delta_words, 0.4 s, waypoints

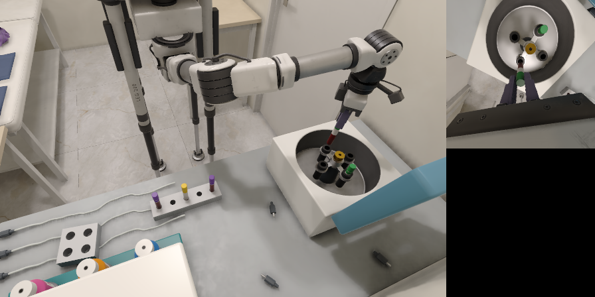R 355 501 521, 0 100 0, -40 0 -91, 17. Base. Camera 775, 2 77 64, 100 -3 0

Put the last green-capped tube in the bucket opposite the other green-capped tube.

R right 2 down 28 tipaway 0 close 6 B500500500
